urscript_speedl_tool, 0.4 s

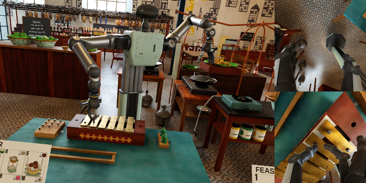R -241 577 1142, -4 100 3, -71 -5 71, 14, tips 0 -15 143, 23 97 134, 0 17 146, -23 98 133. L 592 212 1630, 0 100 0, -91 0 -42, 126, tips 0 76 145, 23 -74 147, 0 -74 147, -23 -74 147. Base. Camera 1517, 3 31 95, 100 -9 0

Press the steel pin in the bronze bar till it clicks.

speedl(in_tool([0.000, -0.004, 0.020, 0.00, 0.00, 0.00]), a=5) # right
rq_move(208) # right
set_thumb([0.000, -0.011, 0.003]) # right
set_index([0.000, 0.002, -0.002]) # right
set_middle([0.000, 0.003, 0.001]) # right
set_ring([0.000, -0.003, 0.004]) # right
speedl(in_tool([0.000, 0.000, 0.000, 0.00, 0.00, 0.00]), a=5) # left
rq_move(0) # left
set_thumb([0.000, 0.000, 0.000]) # left
set_index([0.000, 0.000, 0.000]) # left
set_middle([0.000, 0.000, 0.000]) # left
set_ring([0.000, 0.000, 0.000]) # left
set_base([0.000, 0.000, 0.000])
